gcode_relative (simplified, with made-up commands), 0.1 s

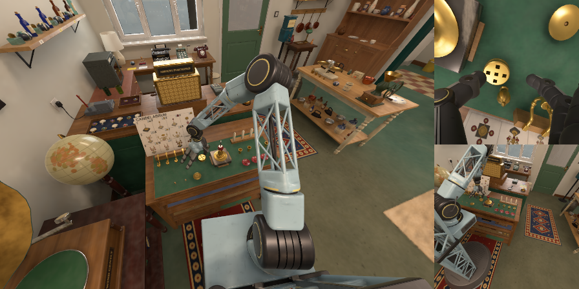R 641 228 83, 0 0 -100, -54 84 0, 66, tips 0 -46 176, 30 123 159, 0 43 178, -30 125 157. Base. Head -8 49. Camera 17 192 910, 65 -9 -75, -14 -99 0

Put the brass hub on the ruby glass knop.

G91 G1 X1.8 Y-1.6 Z-1.7 A0.0 B0.0 C0.6 S66.8
